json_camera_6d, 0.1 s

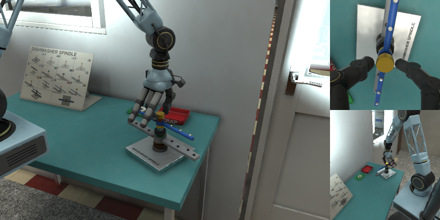R -18 8 1067, -1 89 45, -63 34 -70, 38, tips 0 -32 176, 30 124 157, 0 29 178, -30 123 159. Camera 669, 1 -89 -45
{"arm": {"position": [-0.018, 0.008, 1.067], "rotation": [0.776, 0.289, -0.560, -0.630, 0.344, -0.696], "gripper": 0.038, "thumb": [0.000, -0.032, 0.176], "index": [0.030, 0.124, 0.157], "middle": [0.000, 0.029, 0.178], "ring": [-0.030, 0.123, 0.159]}}

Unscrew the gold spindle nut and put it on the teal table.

{"arm": {"position": [-0.018, 0.008, 1.067], "rotation": [0.781, 0.286, -0.555, -0.625, 0.346, -0.700], "gripper": 0.031, "thumb": [0.000, -0.027, 0.176], "index": [0.030, 0.124, 0.157], "middle": [0.000, 0.025, 0.178], "ring": [-0.030, 0.125, 0.156]}}
